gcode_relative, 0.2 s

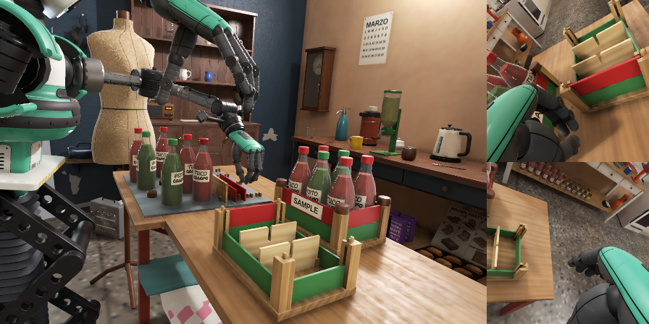R 355 -423 360, 0 1 -100, 94 -35 -1, 96, tips 15 -12 123, 21 106 124, 4 106 125, -13 107 122, -28 104 102. L 549 -51 142, 1 -9 -100, -48 87 -9, 4, tips 16 -39 122, 23 -58 124, 6 -59 124, -10 -40 64, -21 -39 58. Base. Camera 271 -852 368, 31 93 -21, 95 -31 6

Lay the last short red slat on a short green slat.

T2 G91 G1 X7.1 Y46.5 Z-2.7 A-0.8 B0.3 C5.8 S12.4
T2 M100 (thumb) -0.7 11.2 3.7
T2 M100 (index) 0.5 -5.2 2.7
T2 M100 (middle) 1.0 -4.6 2.8
T2 M100 (ring) -0.3 0.0 3.3
T2 M100 (little) 0.0 0.0 2.6
